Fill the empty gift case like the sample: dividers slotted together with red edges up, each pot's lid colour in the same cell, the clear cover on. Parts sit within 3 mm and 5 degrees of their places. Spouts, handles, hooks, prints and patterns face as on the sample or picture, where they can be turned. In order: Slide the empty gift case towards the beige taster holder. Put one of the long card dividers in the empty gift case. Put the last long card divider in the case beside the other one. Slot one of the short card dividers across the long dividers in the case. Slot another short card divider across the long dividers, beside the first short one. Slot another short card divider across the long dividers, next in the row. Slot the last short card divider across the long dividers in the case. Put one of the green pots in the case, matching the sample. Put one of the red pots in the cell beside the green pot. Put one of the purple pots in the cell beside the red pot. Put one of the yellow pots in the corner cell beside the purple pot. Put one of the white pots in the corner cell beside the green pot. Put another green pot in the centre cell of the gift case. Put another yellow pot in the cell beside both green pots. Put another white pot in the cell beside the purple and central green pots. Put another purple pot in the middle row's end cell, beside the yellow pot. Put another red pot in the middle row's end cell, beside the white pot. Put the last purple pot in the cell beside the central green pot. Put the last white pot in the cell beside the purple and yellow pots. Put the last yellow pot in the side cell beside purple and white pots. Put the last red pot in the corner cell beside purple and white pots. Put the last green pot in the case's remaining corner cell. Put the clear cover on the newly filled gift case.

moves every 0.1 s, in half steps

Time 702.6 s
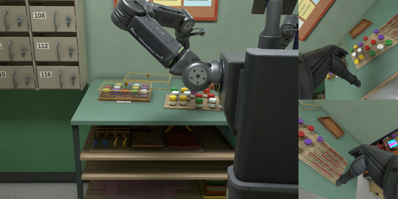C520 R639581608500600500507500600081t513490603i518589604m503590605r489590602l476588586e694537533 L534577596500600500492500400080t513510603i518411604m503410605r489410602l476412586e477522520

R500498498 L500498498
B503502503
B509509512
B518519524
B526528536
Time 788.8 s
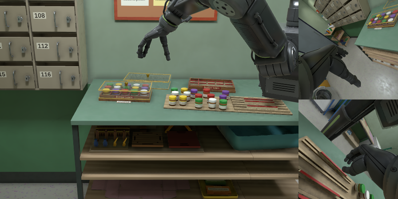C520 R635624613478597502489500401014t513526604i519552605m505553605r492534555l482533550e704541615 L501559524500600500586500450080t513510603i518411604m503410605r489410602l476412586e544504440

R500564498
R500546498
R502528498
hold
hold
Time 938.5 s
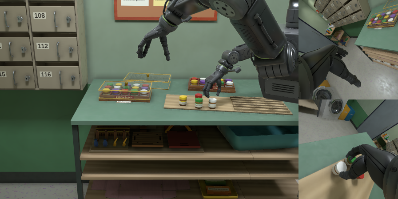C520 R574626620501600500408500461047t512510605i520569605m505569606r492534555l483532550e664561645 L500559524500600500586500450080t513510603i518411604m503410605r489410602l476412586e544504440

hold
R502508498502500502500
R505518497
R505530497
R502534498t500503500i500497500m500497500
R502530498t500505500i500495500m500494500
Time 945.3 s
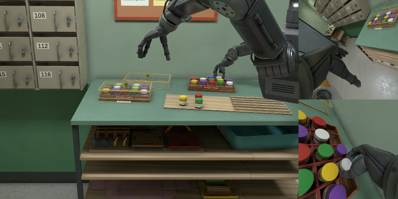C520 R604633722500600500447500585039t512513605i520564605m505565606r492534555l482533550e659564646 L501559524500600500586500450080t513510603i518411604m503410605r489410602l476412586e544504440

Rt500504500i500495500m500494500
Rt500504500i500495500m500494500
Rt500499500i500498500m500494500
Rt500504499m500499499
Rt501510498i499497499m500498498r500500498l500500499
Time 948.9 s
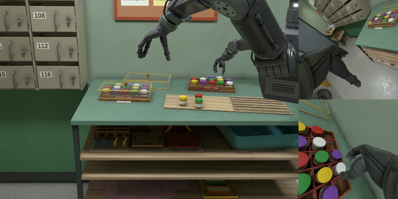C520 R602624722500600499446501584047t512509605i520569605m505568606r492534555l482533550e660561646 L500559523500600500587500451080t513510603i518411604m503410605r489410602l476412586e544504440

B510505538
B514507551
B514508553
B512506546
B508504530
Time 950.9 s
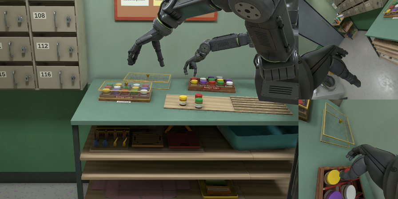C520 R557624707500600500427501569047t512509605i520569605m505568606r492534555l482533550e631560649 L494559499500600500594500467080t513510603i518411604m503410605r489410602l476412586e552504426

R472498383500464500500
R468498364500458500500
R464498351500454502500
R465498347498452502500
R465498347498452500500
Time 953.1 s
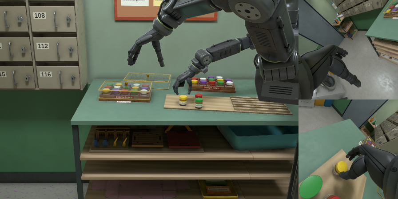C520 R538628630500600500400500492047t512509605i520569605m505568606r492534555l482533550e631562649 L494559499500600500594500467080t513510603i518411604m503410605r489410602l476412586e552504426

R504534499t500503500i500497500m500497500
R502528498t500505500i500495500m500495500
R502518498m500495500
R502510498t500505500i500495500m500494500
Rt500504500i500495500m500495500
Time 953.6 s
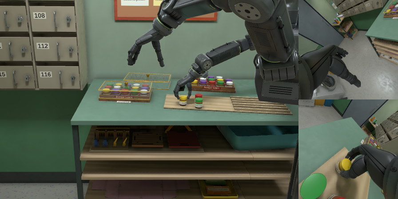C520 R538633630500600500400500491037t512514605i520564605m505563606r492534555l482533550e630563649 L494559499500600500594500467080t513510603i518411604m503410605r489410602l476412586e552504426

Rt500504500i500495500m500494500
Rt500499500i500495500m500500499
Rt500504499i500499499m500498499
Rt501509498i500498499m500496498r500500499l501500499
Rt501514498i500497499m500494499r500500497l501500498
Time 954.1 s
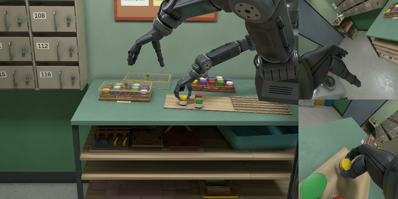C520 R538633630500600500400500492033t512515604i520561605m505561605r492534555l482533549e630563649 L494559499500600500594500467080t513510603i518411604m503410605r489410602l476412586e552504426

R502490498t501509499m500495499
R502478498l500500498
R500458498m500494498r500500498l500500498
R502438498r500500498
R506430509500502500500
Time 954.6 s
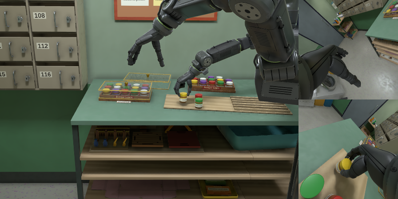C520 R538628630500600500400500492032t513516604i520561605m505561605r492534551l482533546e631561649 L494559499500600500594500467080t513510603i518411604m503410605r489410602l476412586e552504426

R513432527500508500500t500511498i499495499r499500498l500500498
R525448551500516500500t500512498m500494498r499500498
R533464575500526500500t501513497i499494499m500493498r500500498
R545480600500534500500r500501498l500501498
R553490621500540500500
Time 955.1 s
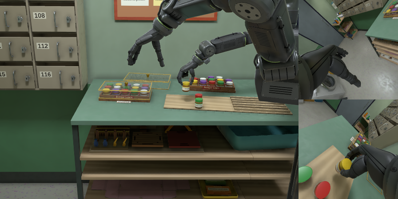C520 R543617642500600500400500505032t513516604i520560605m505561605r492534549l482533544e639555648 L494559499500600500594500467080t513510603i518411604m503410605r489410602l476412586e552504426

R561496635500544500500
R562498641500546500500
R564500642500548500500
R564498642500548500500t500512498r500501499l500501500
R563498644502548498500
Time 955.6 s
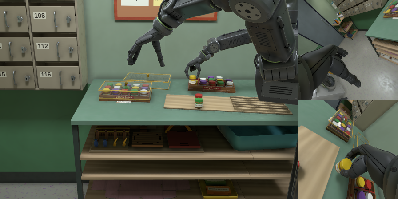C520 R556617672499600499408500538032t513516604i520560605m505561605r492535548l482534543e647551646 L494559499500600500594500467080t513510603i518411604m503410605r489410602l476412586e552504426

R563498644502548498500
R563498644502548498500
R564498642502548500500
R562498639502548500500
R561500637502546500500
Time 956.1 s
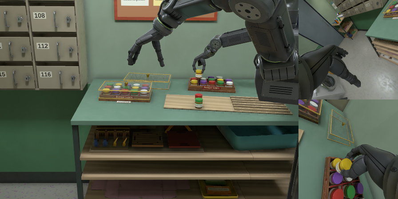C520 R569617704499600499427500568032t512516604i520560605m505561605r492536547l482535543e645552647 L494559499500600500594500467080t513510603i518411604m503410605r489410602l476412586e552504426

R555502624502542498500
R546506604502536498500
R533510575502526498500
R521512542502516498500
R511508518
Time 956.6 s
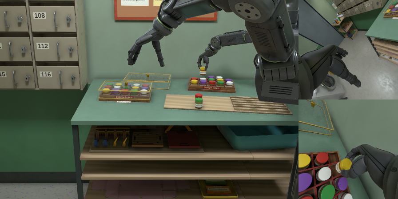C520 R578619725500600499446500584032t512516604i520560605m505561605r492536547l482535543e636558649 L494559500500600500594500467080t513510603i518411604m503410605r489410602l476412586e552504425

R503504505
hold
hold
hold
R499506496
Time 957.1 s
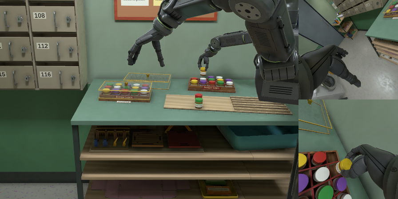C520 R579620726500600500446500584032t512516604i520560605m505561605r492536547l482535543e635558649 L494559499500600500594500467080t513510603i518411604m503410605r489410602l476412586e552504426

R499516494
R499534494500502500500
R501546496
R501554496t502513498r500501500
R502552498
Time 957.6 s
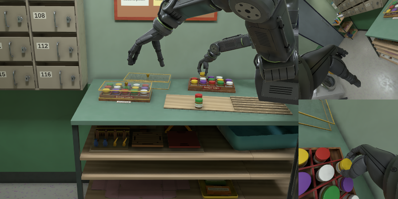C520 R578629726500600500447500585032t513516604i520560605m505560605r492536547l482535543e633561649 L494559499500600500594500467080t513510603i518411604m503410605r489410602l476412586e552504426

R501538496
R502522498t501510498i500496499m500495498
R501508496t500503500i500499500m500498500
R501502496t500499500i500501500m500501500
Rt500499500i500501500m500501500
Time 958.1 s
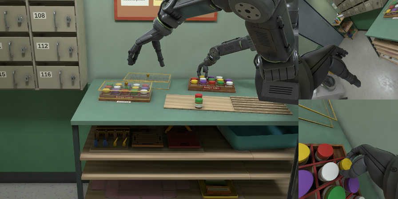C520 R578633726500600500447500585034t513514605i520561605m505561605r492536547l482535543e631563649 L494559499500600500594500467080t513510603i518411604m503410605r489410602l476412586e552504425

Rt500498500i500502500m500502500
Rt500498500i500503500m500503500
Rt500494500i500506500m500506500r500499501l500499501
R502496498t500496500i500506500m500506500l500500502
Rr500497503l500499503
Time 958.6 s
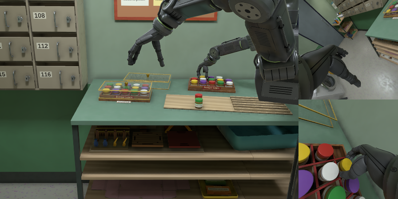C520 R578633726500600500447500585045t513510605i520567605m506568605r492535548l481535544e631563649 L494559499500600500594500467080t513510603i518411604m503410605r489410602l476412586e552504426

Rr500499506l501498503
R500494498r500499505l501498504
R500484498r500500504
R499472492500498500500l500500503
R497460473500490500500r500500502
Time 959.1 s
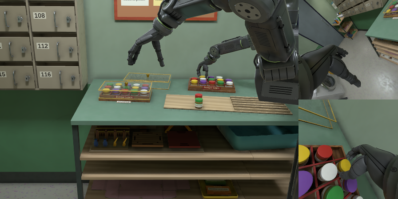C520 R578631725500600500447500585047t513509605i520568605m506569605r492534554l482533549e632562649 L494559499500600500594500467080t513510603i518411604m503410605r489410602l476412586e552504426

R491454450502480500500
R484462420500468502500
R478474396500458502500
R474486373500450500500
R471494359500444500500
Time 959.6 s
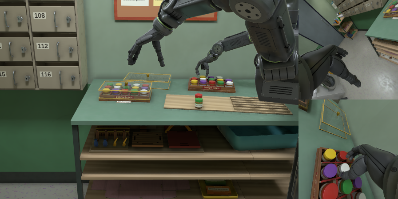C520 R574624706500600501426499567047t513509605i520568605m506569605r492534555l482533550e644553647 L494559499500600500594500467080t513510603i518411604m503410605r489410602l476412586e552504426

R469498348498440500500
R469498346498438500500
R469498346498436500500
R469500346498436500500
R467500346496436501500e511500496
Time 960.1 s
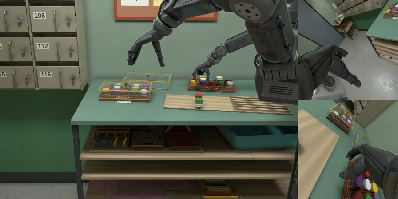C520 R567624674500600502404500527047t513509605i520568605m506569605r492534555l482533550e651546644 L494559499500600500594500467080t513510603i518411604m503410605r489410602l476412586e552504426

R467500346496438501500
R467498348498440502500
R469500354498442500500
R474502373498448500500
R478506396498458500500
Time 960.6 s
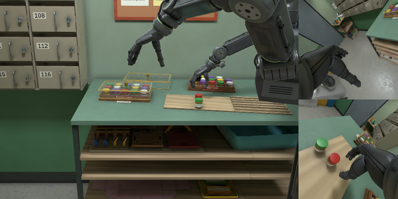C520 R561625644500600501401500485047t513509605i520568605m506569605r492534555l482533550e651548645 L494559499500600500594500467080t513510603i518411604m503410605r489410602l476412586e552504426

R486506432498472500500
R491506460498484500500
R497504481
hold
hold
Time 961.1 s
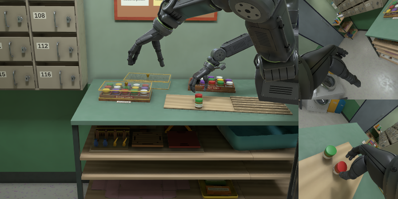C520 R560626637500600500403500476047t513509605i520568605m506569605r492534555l482533550e648550646 L494559499500600500594500467080t513510603i518411604m503410605r489410602l476412586e552504426

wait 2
R500508500
R500518500502500500500
R500532500
R500536500t500503500i500497500m500497500
R500532500t500505500i500495500m500495500
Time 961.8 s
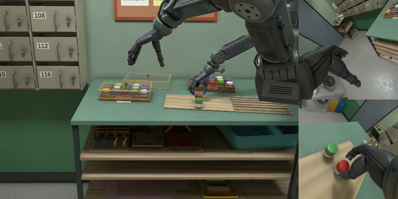C520 R559631637500600500403500476046t513509605i520568605m506568605r492534555l482533550e646551646 L494559499500600500594500467080t513510603i518411604m503410605r489410602l476412586e552504426

R500522498i500495500m500495500
Rt500505500i500495500m500495500
Rt500504500i500495500m500495500
Rt500504500i500495500m500495500
Rt500499500i500495500m500499500
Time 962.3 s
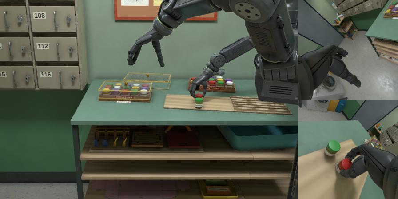C520 R559634637500600500403500476034t513515605i520561605m506562606r492534555l482533550e645553647 L494559499500600500594500467080t513510603i518411604m503410605r489410602l476412586e552504426

Rt500502500i500499500m500499500
R502498500t500508499i499498500m500497499r500500499l500500499
R502486500t501514498i499497499m500494498r500500497l501500498
R502472500t501514497i499495499
R502450498t501514497i499492498m500492498l501500498
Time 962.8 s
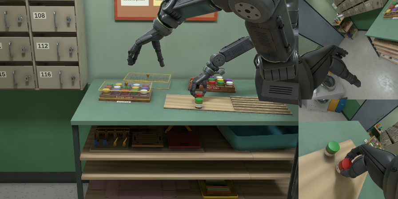C520 R559632638500600500403500476032t513516605i520560605m506561605r492534553l482533548e646552646 L494559499500600500594500467080t513510603i518411604m503410605r489410602l476412586e552504426

R504434499r500500498l500500498
R512430512500506502500r500500498
R523438529500512500500r500500498l500500498
R539454554500522500500
R554472573500530500500r500500498l500501498
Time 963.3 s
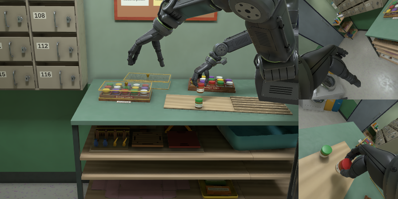C520 R562619642500600501402500482031t513516604i520560605m506561606r492534551l482533546e653545643 L494559499500600500594500467080t513510603i518411604m503410605r489410602l476412586e552504426

R570486594500540500500e548470472
R582494610500548500500
R588496620500552500500r499501498l500501498
R590498622500552500500
R589498624500552500500
